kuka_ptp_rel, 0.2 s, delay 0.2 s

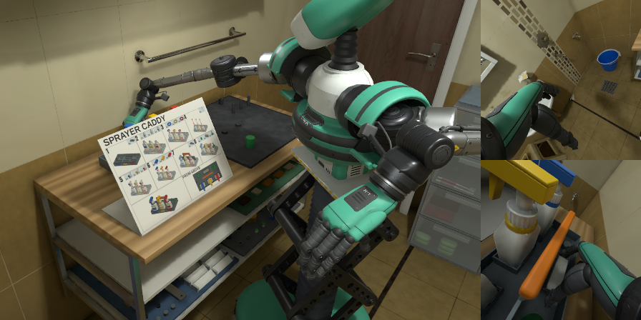R joints 63 61 -75 30 136 -68 -79, 485 -565 42, -7 14 -99, 84 53 2, 95, tips 15 -9 124, 23 98 127, 6 102 126, -10 41 66, -21 39 59. L joints 75 132 -56 132 109 -59 6, 301 438 335, -1 0 -100, -100 0 1, 96, tips 15 12 123, 21 -106 124, 4 -106 125, -12 -107 122, -28 -104 102. Torso joints 295. Base. Camera 635 823 797, -33 -79 -52, -93 36 4

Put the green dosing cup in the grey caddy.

R: PTP_REL {A1 0.18, A2 -0.23, A3 0.04, A4 -0.41, A5 -0.17, A6 -0.22, A7 -0.01}
R: GRIP(94.8)
L: PTP_REL {A1 -0.09, A2 -0.12, A3 0.06, A4 -0.05, A5 -0.07, A6 0.00, A7 0.09}
